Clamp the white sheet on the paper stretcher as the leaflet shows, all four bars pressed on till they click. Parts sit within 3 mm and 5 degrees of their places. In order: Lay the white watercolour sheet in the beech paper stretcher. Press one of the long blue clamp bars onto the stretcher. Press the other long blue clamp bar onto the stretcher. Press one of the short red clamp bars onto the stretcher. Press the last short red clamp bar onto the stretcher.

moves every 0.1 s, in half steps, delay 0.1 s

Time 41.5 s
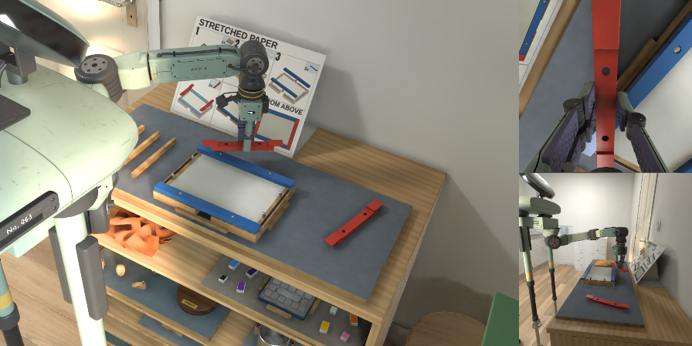C539 R510722554500600501515501401023e422672535

R526500435498460500500e516486498
R526500433500460500500
R526500437500460500500
R526500435498460500500
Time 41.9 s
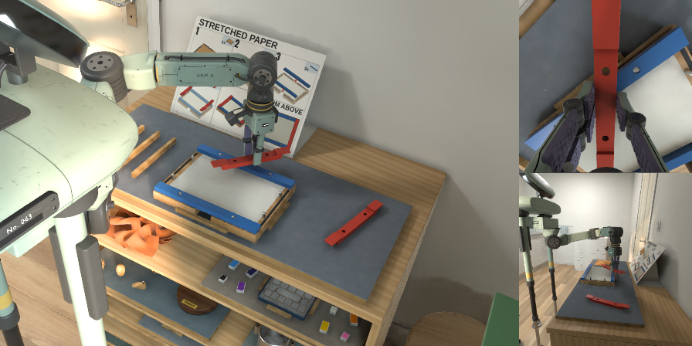C539 R516722540500600501543501410023e426670535

R528500435498460500500
R528498435500460500500e526484497
R526500435500458500500e530480495
R526500435500458500500e532482495
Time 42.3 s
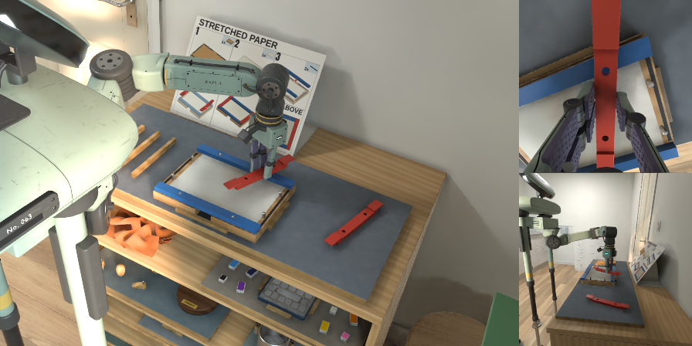C539 R521722526500600500567500426023e432668534

R526500437498462500500e532486495
R524500441500464500500
R515510458500474500500
R509520476500486498500
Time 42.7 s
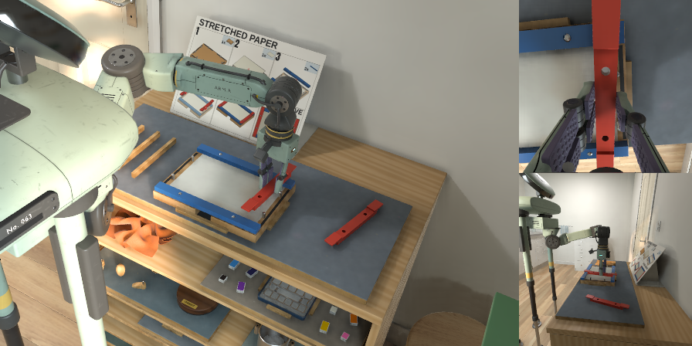C539 R527722513499600501585501448023e439664533

R504516492498494498500
R502506498
hold
hold
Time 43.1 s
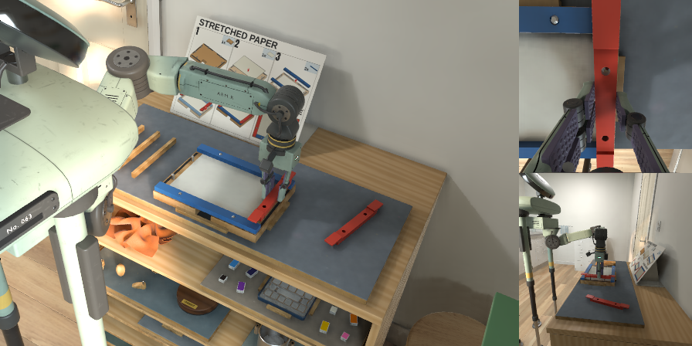C539 R528725510500600500589500454023e440665533

R500504500
R502510498
R502518498
R502520498
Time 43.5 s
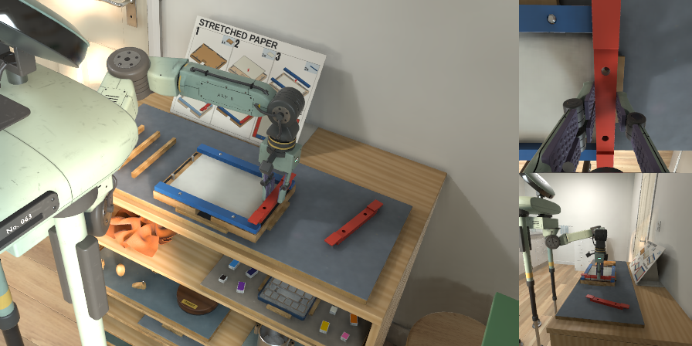C539 R528727510500600500589500454023e441665533

R500520500
R500522500
R500520500
hold
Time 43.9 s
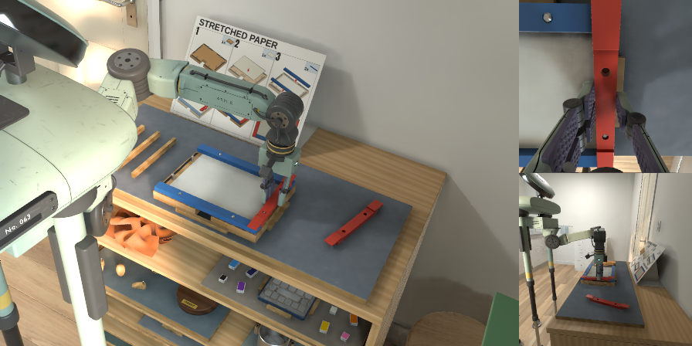C539 R528728510501600502589500454023e441666534

hold
R500506500
R500496500
R500486500e498490498
R500478500e500484496
R500482500
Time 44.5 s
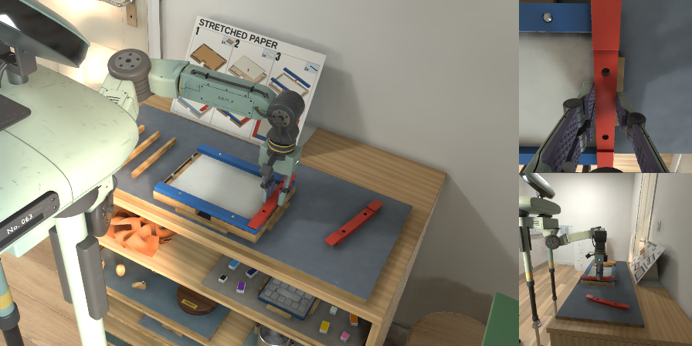C539 R528728510500600500589500454023e441666533

hold
hold
R500506500500502500500
R500512502
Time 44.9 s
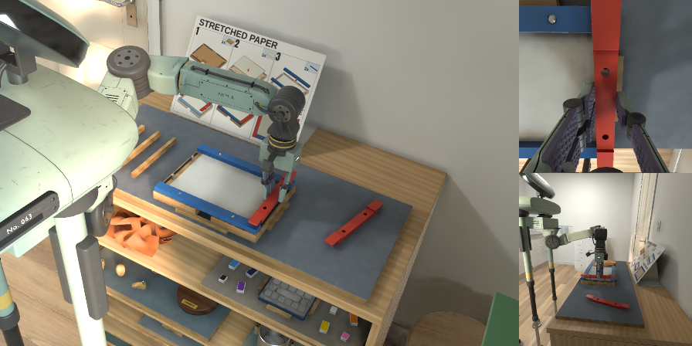C539 R528725510500600500589500454023e441665533

R500518502
R500518500
R500518500
R500520502
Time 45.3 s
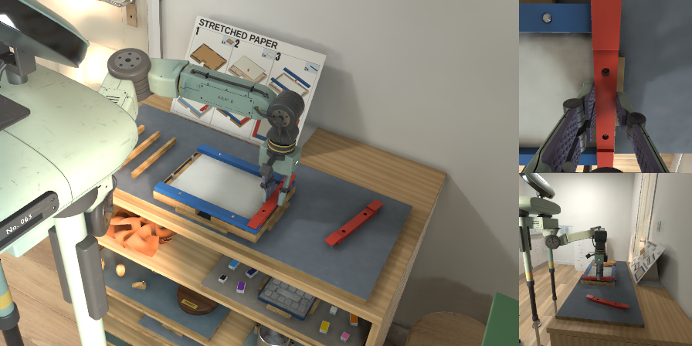C539 R528728510501600501588500453023e441666533

R500518502
hold
hold
R500508502
R500498502
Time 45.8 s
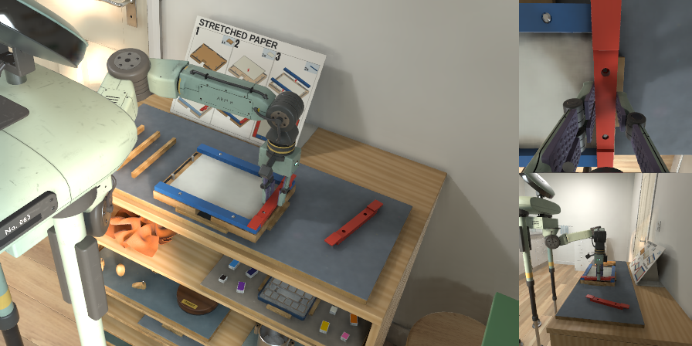C539 R528728510501600501588500453023e441666534

R500486502
R500478502
R500482500
hold
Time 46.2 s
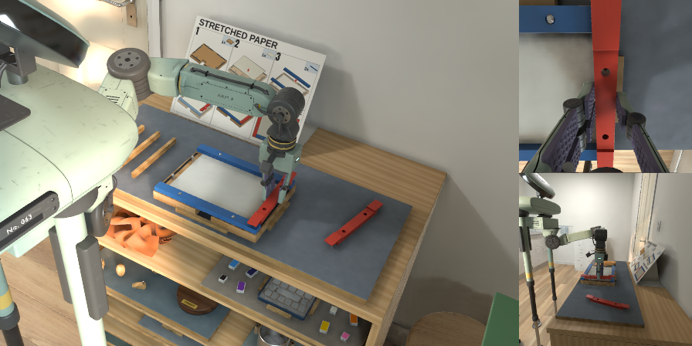C539 R528726510500600500588500453023e441666533

hold
hold
R500504500
R500512500
R500518500500498500500e502502500
